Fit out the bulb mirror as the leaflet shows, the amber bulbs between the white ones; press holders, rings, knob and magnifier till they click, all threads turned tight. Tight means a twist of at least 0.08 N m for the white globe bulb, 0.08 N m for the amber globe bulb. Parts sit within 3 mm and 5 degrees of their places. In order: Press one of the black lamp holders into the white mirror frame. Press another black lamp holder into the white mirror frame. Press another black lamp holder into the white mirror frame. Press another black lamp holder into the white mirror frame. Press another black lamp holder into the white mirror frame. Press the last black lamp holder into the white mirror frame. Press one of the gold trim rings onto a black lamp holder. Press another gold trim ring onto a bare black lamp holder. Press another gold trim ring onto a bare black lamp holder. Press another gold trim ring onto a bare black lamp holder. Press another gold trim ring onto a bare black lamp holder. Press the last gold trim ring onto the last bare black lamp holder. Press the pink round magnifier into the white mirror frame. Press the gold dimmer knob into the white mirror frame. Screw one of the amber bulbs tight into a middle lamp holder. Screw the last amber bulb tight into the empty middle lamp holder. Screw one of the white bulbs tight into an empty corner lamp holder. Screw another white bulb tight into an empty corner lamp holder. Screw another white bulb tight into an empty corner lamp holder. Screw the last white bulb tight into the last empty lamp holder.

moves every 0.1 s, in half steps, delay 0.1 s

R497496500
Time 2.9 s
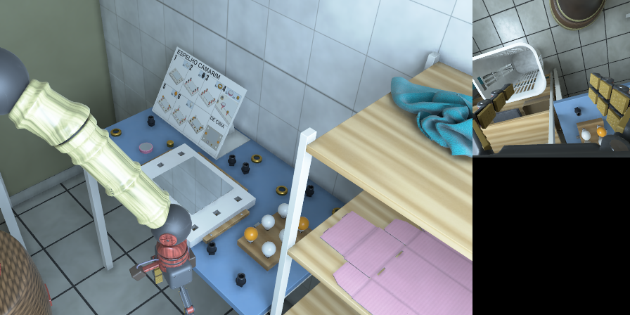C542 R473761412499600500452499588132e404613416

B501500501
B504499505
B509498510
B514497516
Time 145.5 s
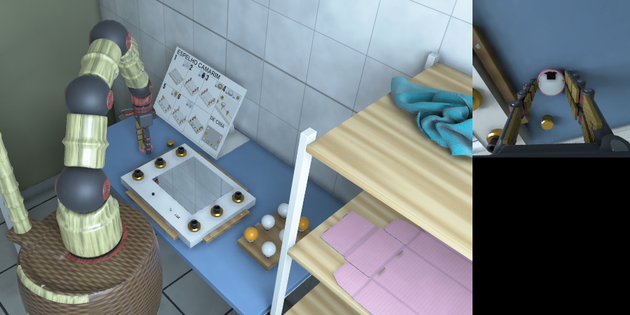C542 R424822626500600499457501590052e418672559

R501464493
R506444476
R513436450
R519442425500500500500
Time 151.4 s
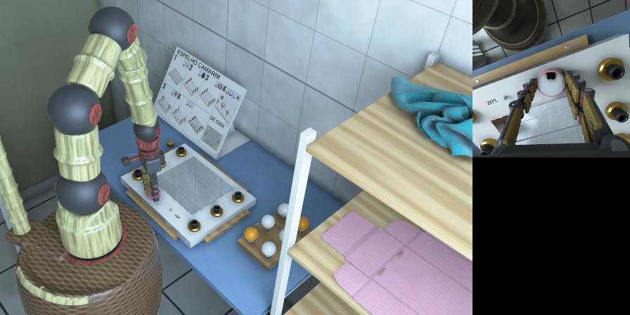C542 R439815556500600500457500590052e430646525

R500496494
hold
hold
R500496494500500500514
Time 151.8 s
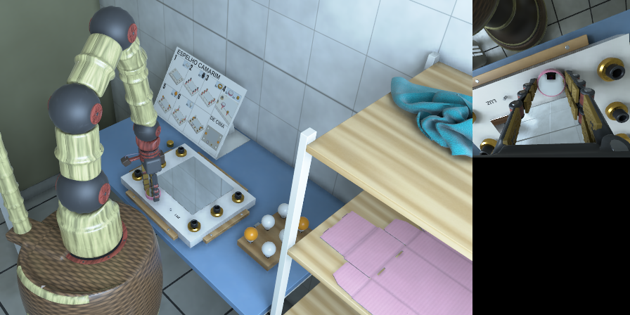C542 R439815556500600500457500590052e429646525

hold
hold
hold
hold
hold
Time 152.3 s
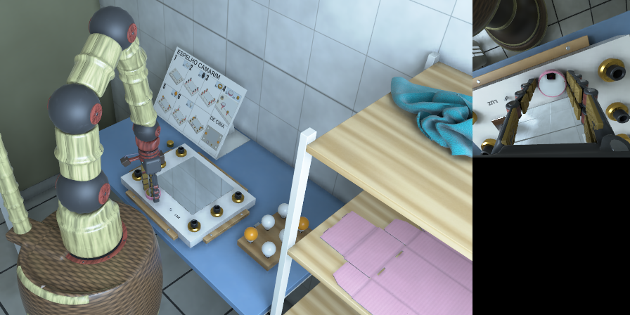C542 R439815555500600500457500590066e429646525

hold
hold
R501496499
hold
hold
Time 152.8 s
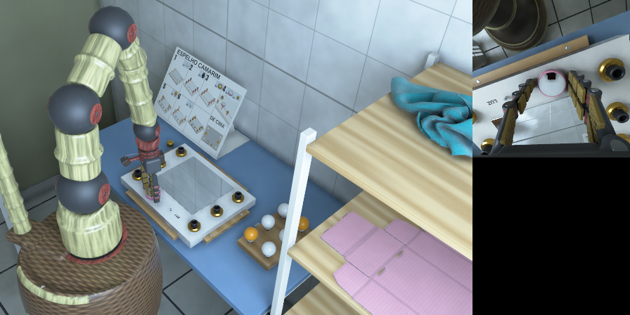C542 R439815555500600500457500590066e429646525

R501484499500486500500
R501472501500470500500
R501470517500464500500
R503474535500464500500
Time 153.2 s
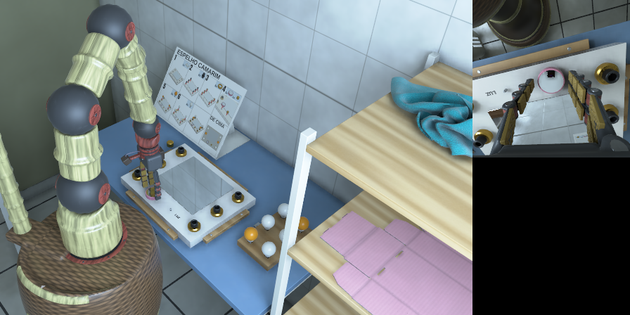C542 R439811556500600500445500583066e429644523

R507478555500464500500
R507482566500464500500
R508484572500466500500
R508486572500466500500
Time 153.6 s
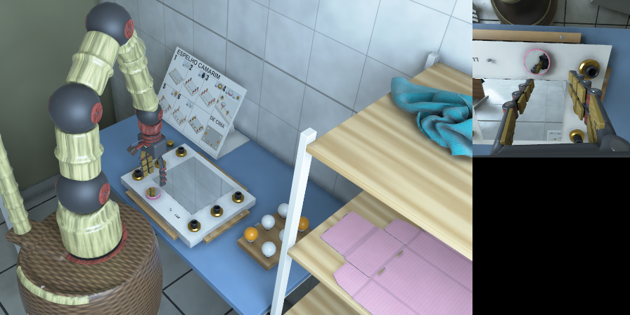C542 R440807569500600499424500566066e428643525

R506488573501464501500
R506490573503464500500
R508492572503466500500
R508494572500466500500
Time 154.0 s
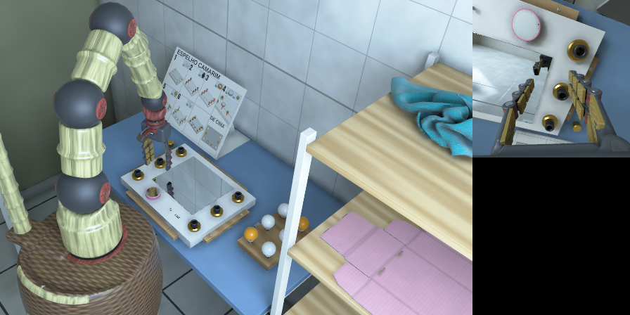C542 R442806585500600500410500543066e428646531

R506494573500464500500
R506494573503464500500
R508496572503466500500
R508496572501466499500
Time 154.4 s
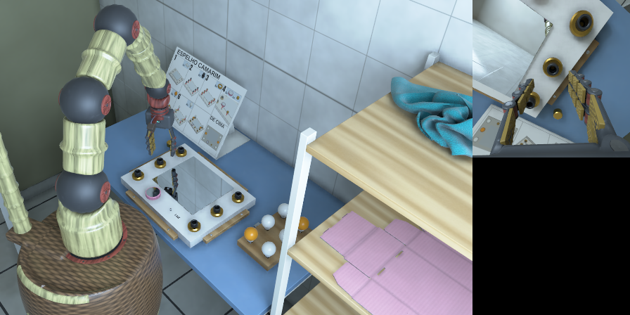C542 R444805604500600500401500515066e429653541

R506498573501464499500
R506500573503464500500
R508502572501466501500
R507504569501466501500
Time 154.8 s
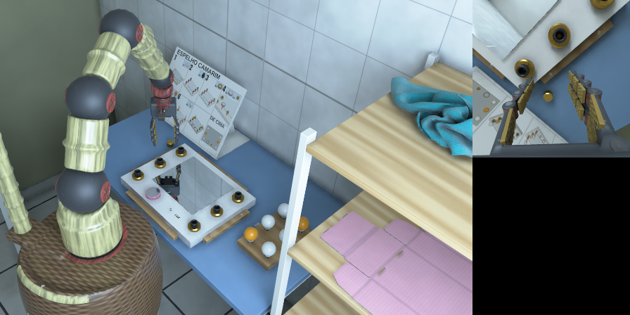C542 R445806618500600500400500491066e429658547

R506506562503464500500
R505508551501464499500
R504510534501464499500
R502512518503468500500
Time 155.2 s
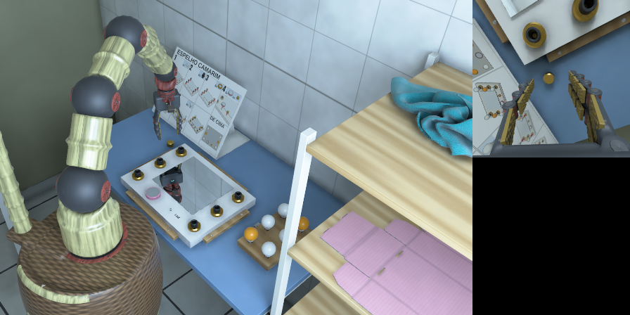C542 R446808631500600499406500465066e430666555

R503506506503480500500
R503498500
hold
hold
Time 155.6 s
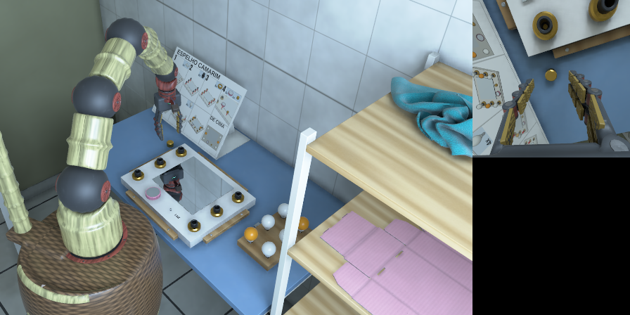C542 R447810633500600500412500453066e430669557

R500516497500500500486
R501534499
R503544497
R503538500
